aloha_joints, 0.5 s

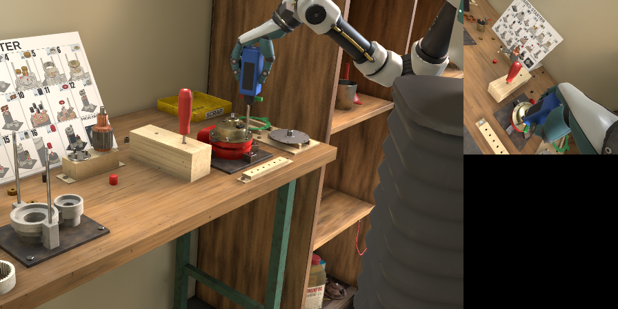R joints 3 31 128 18 -92 30, 422 -333 211, 1 2 -100, 97 -23 1, 36, tips 17 21 124, 22 72 125, 4 72 125, -13 69 121, -28 69 109. Torso joints 452. Base. Camera 351 975 557, 7 -92 -38, -99 -11 7
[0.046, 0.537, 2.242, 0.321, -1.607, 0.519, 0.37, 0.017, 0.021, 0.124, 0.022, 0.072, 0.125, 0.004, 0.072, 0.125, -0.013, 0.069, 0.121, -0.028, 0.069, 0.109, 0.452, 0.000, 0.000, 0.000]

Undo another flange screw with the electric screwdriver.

[0.024, 0.520, 2.212, 0.303, -1.560, 0.504, 0.22, 0.018, 0.054, 0.113, 0.020, 0.053, 0.120, 0.004, 0.063, 0.122, -0.012, 0.065, 0.121, -0.028, 0.069, 0.109, 0.452, 0.000, 0.000, 0.000]
